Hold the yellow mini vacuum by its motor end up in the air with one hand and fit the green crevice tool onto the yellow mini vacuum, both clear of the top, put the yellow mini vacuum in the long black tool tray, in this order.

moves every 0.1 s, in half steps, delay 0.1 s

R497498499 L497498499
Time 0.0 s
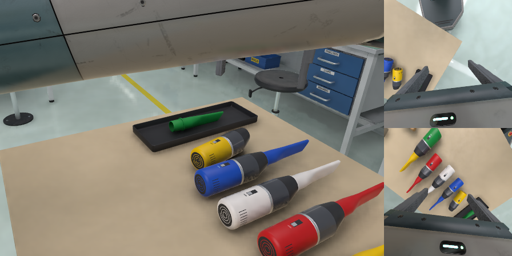C529 R532548387500600500406500535127e537497304 L415549432500600500406500535128e333492451

R493506512500502500500 L513504496503502496500
R488516535502508499500 L538514492507504492500
R481532565503514496500 L572528487511506486500
R476546592503520496500 L599540484515510481500
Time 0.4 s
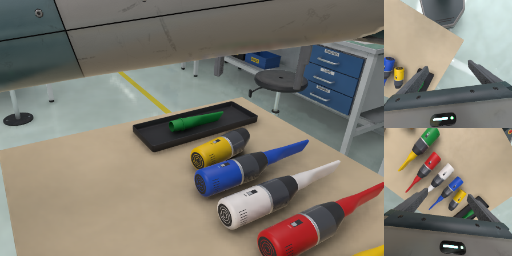C529 R531551392500600501408500539127e537497308 L420551431503600503407502537128e336494451

R471556608503522496500 L617546480518512478500
R470558615505524497500e484494608 L625548478521512474500
R469558618507524496500 L627546477521512474500
R468556616507524496500 L629546476522512473500
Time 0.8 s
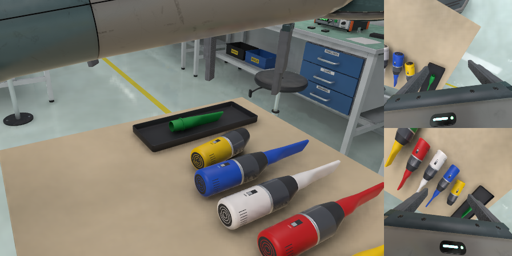C529 R527561412502600502414501551127e535496325 L441559428517598513411510544128e350498448

R468558616507522496500 L629544476522512473500
R469558618506522495460 L629546476522512473460
R469558618506524495460 L629546476520512472460
R469558618506524495460 L627546477520512472460
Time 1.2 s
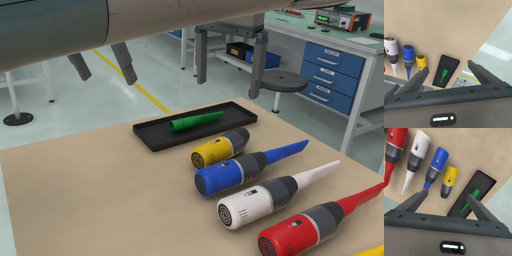C529 R522572432504600504422501562095e530498345 L464568424532592523416516552095e365504444

R468560616507524496460e447522613 L627546477520512472481
R470562615507524496460e441530614 L627546477522514473500
R472564614507524496483 L625548478522514473500
R473566612506524495500 L624550479522512473500
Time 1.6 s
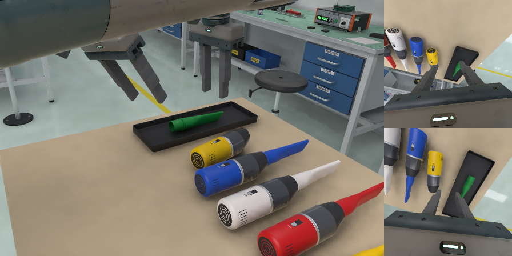C529 R518583452507600505432500573039e520503364 L486576420546583530423521560076e378512437

R475568602506522495500 L615554481521512474500
R476568590506520495500 L601554483519510475500
R484562566505518497500 L579550488516510479500
R490554543505514497500 L555546493512508483500
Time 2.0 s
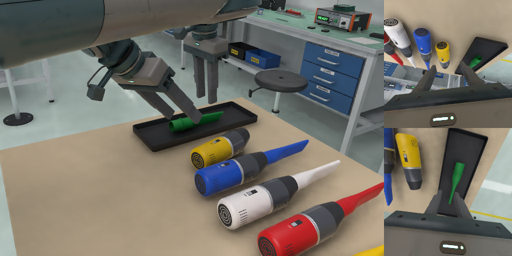C529 R514595468509599506441500581039e509511379 L504585418559573535430524567076e388522429

R496538520504510498500 L532534497508506489500
R497520508
R498506501
hold
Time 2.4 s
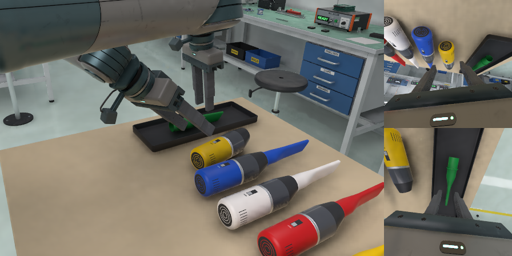C529 R514600470510599507445499583039e506515382 L508590417563569536433525569076e390527427

L497498499
hold
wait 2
R496494497 L496496497
R496494496
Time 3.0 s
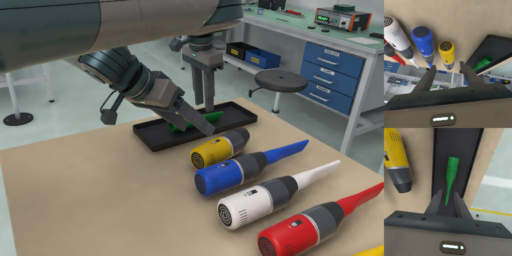C529 R514600470510599507445499583039e507515382 L508590417563569536433525570076e390527427

hold
L496496500
hold
hold
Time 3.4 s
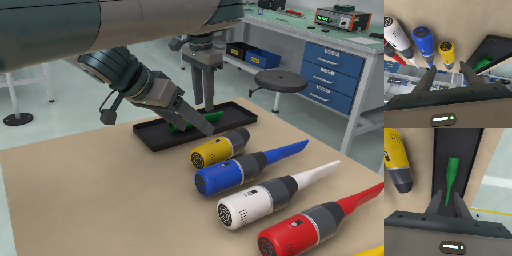C529 R514600470510599508445499583039e507514381 L508590417563569536433525570076e389527428

hold
R498508501501500497500 L506514499502500499500
R499522503 L516534501503500501500
R499540503 L528560502
R499550503 L532574506504500503500
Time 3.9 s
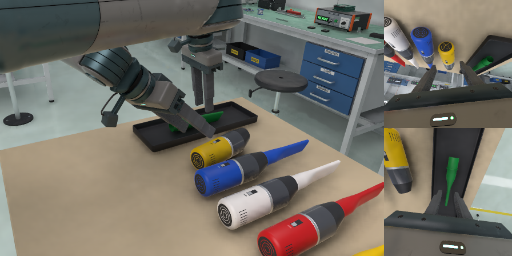C529 R514602470511599508445500583039e506516382 L510593418563569537433524570076e392530425

R499548503 L530574507503500501500
R498542501 L525562505
R498530501 L517544503
R497520499 L512530501
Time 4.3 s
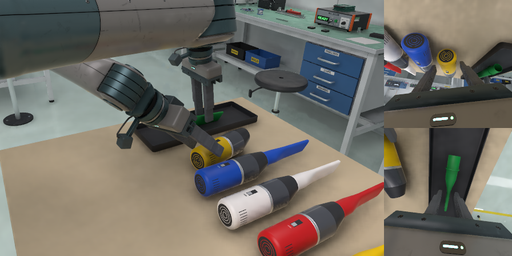C529 R514611471511599508445500583039e504521383 L515606419562569537432523570076e396537419

R499510498 L505518502
R499504498 L502510499
hold
hold
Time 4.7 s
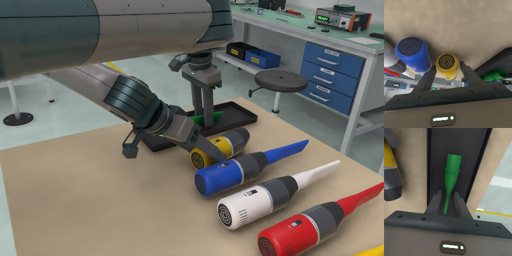C529 R514613471511599508445500583039e504523384 L517609419562569538432523570076e396539418

hold
R496496497500502500460 L499498498500500500460
L499498498500500500460
L499498498500500500460
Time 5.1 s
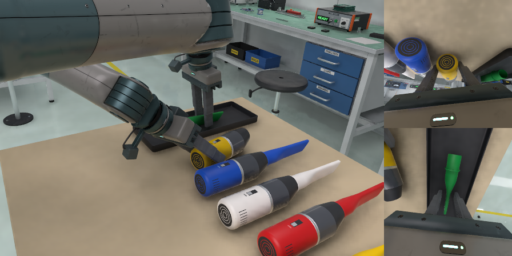C529 R514613471511599508445500584011e504523384 L517609419562569538433523570059e397539418

L497496499500500500490
L497496499500500500490
L497496499500500500490
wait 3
R499480498 L497482499
R501460497 L495464498
R509436496 L493438499
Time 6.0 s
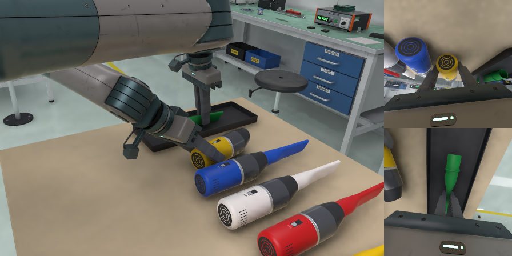C529 R514612471511599508446500584010e504521383 L517609419562569537432523570059e397537418

R520420495 L486422498
R544414494 L472410498501504497500
R564414493501502497500 L454410498499510498500
R582422490501504497500 L433422500499516498500
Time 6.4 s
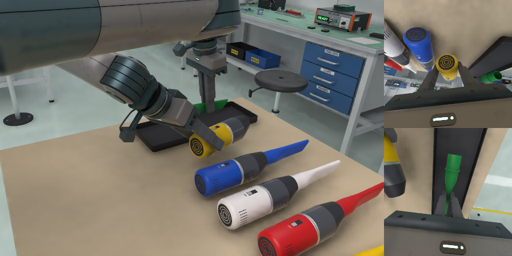C529 R519599471511599508446500584010e507515381 L514596419563569537433523571059e393528424

R592428488503506496500 L418434501498522496500
R596432482502506495500 L407446501498526496500
R591434473502508495500 L405452507498526496500
R570440456 L414460511497524499500
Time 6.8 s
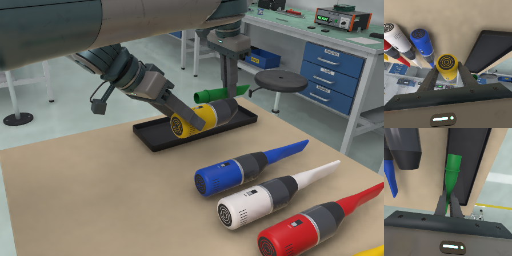C529 R535587469513599509448499586010e509510379 L501586419568568528443525578059e378521437

R546450444501506497500 L427466519497518499500
R523464442e541472448 L445474525499512498500
R506478448 L463480525499508498500
R496486464 L478488522
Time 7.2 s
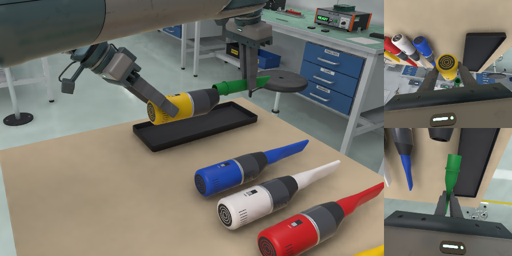C529 R544580460515598509451500587010e516505370 L490581423570568520451526583059e365516444

R493492477500500500500 L486492516
hold
R496496493 L495494503502500499500
hold
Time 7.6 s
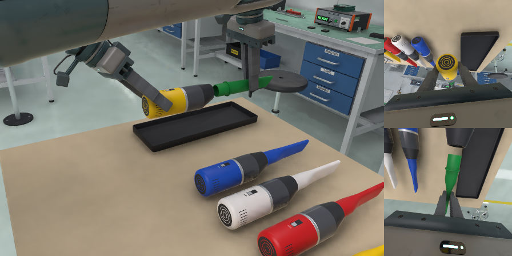C529 R543579457515598509451500587010e519504367 L488580425571568518453527584059e363515445

hold
hold
R487496495
R479496493
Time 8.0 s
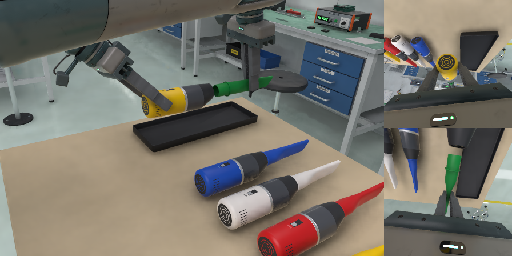C529 R543579457515598509451500587010e519504366 L488580425570568519453526584059e363515445

R474496488
R476496487 L496496497501500497500
R478498487
R480498487
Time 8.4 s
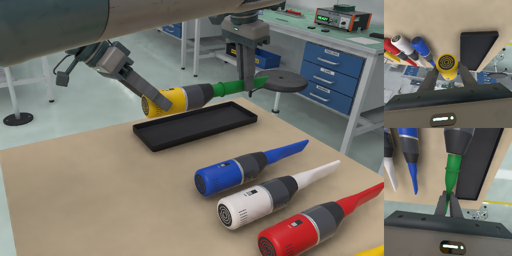C529 R539579455515598509451500587010e520503364 L488580425571568519453526584059e363516445

R485496492
hold
hold
hold
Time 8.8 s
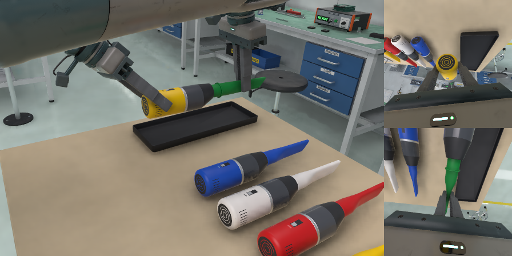C529 R538579454515598509451500587010e521502363 L488580425571568519453526584059e363516445

R487498491
R475498486
R469496482
R463496480
R466496481
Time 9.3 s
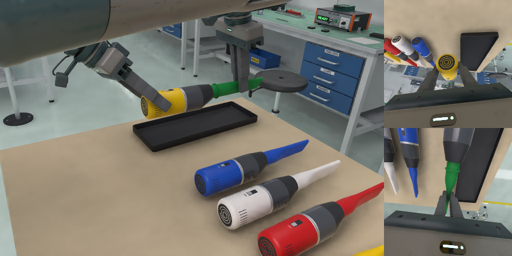C529 R535579453516598509451500587010e522502361 L487580425571568518453526584059e363516445

R463498480
R464500482
R471500486
hold
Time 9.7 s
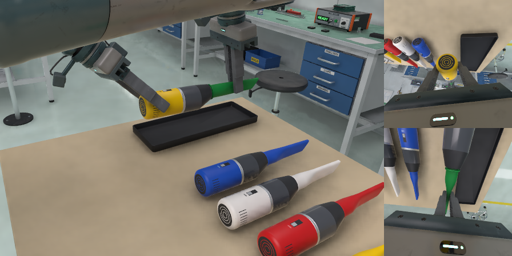C529 R532579451516598510451500587010e523501359 L486580424571568518453526584059e362516445

R481498494
R490498498
R497498504
R505498506 L508494507
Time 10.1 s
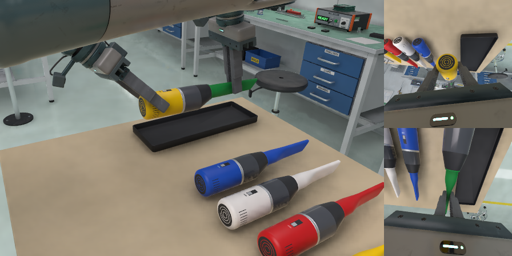C529 R532579451516598509451500587010e523501359 L486580425571569518453526584059e362515445

R508498507
R506498504
hold
hold
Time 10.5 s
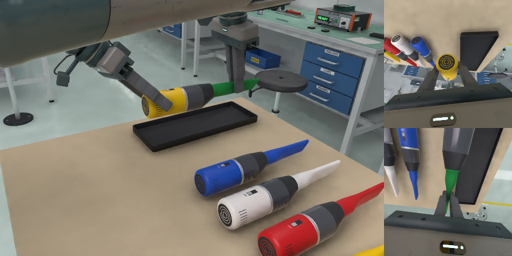C529 R533579452515598509451500587010e522502361 L488580426571568518453526584059e363515445

hold
R499496498500500500540
R500498500500500500540
R499498498500500500525
hold
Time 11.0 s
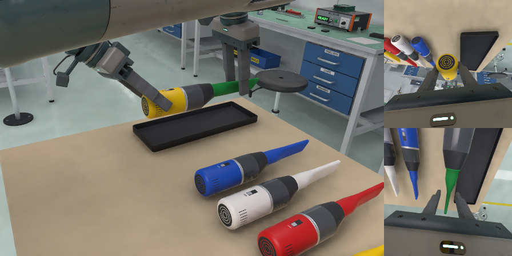C529 R533579452515599509451500587050e522502361 L488580425571568519453526584059e363516445

hold
hold
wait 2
R501472502 L497506504
R505446506 L499518512
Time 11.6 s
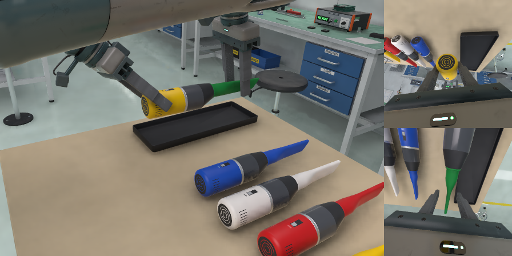C529 R534579452515598509451500587056e522502361 L488580425571568519453526584059e363516445

R512420512 L496528533502498499500
R520414513 L494528559503496501500
R525424514 L489526590505494502500
R522442513 L488526606505492502500
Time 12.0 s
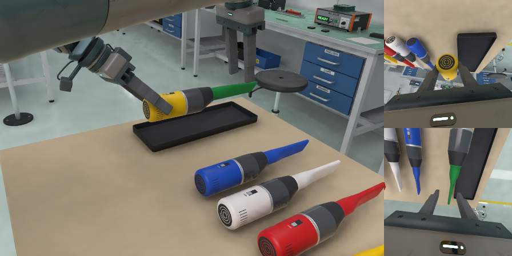C529 R536567454515598509451499587056e520497363 L487585432570569520452525584059e361518446

R515464508 L489546604507490501500
L490568588505490502500
L492584555505494502500
L495584527
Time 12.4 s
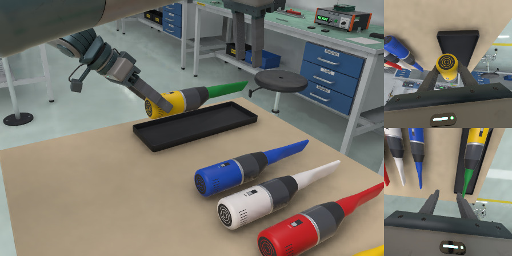C529 R539561456515599509451499587056e518495364 L486594449568569525447522582059e360524446

L496570506
L497554499
L496534497
L496520497
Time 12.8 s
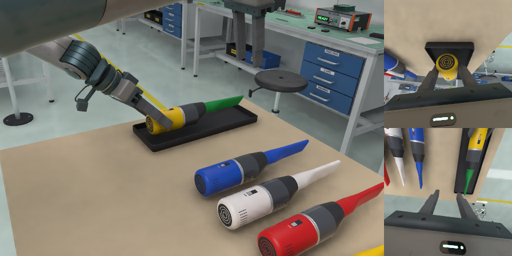C529 R539561456515598509451500587056e519495364 L486606451567569526446521582059e361532445

hold
hold
hold
hold
hold
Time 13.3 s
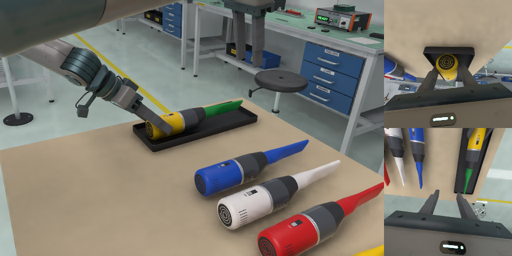C529 R539561456515598509451500587056e518495364 L486608451567569526446521582059e361533444

L497498499500500500516
hold
hold
hold
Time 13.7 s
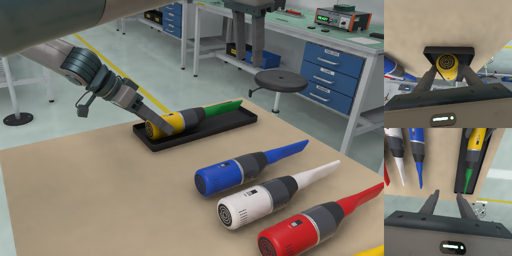C529 R539561456515598509451500587056e518495364 L486608451567570526446521582075e361533444

L493488499
L486470498
R497496499 L474442497
L462416496
L454396496
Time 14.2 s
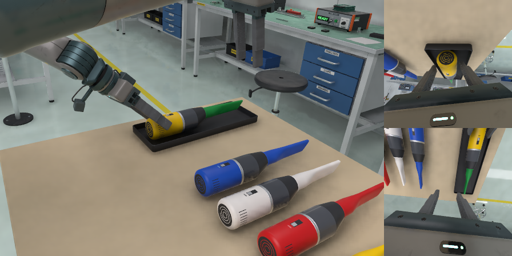C529 R539561456515598509451500587056e518495365 L483601451567569526446521582075e357528447

L451388495
L454394496
L460408495
L471432495
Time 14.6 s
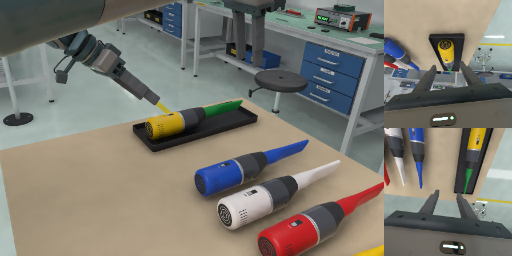C529 R539561456515598509451500587056e518495365 L475583451567569526446521582075e349515450

L481462498
hold
L496494500
hold
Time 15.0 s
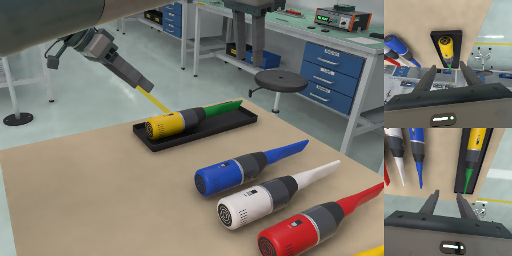C529 R539561456515598509451500587056e518495365 L473579451567570526446521582075e347511451

hold
hold
hold
hold
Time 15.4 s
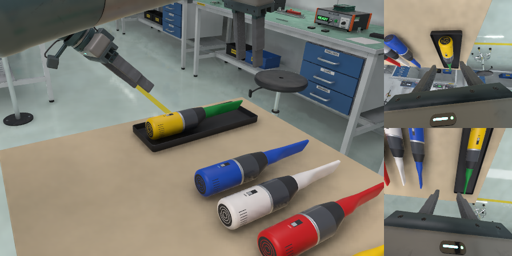C529 R539561456515598509451500587056e518495365 L473579451567570526446521582075e347511451

hold
hold
hold
hold
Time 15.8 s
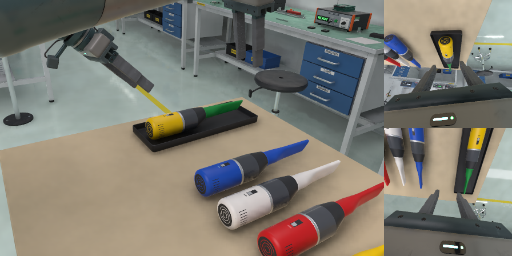C529 R539561456515598509451500587056e518495365 L473579451567570526446521582075e347511451

done
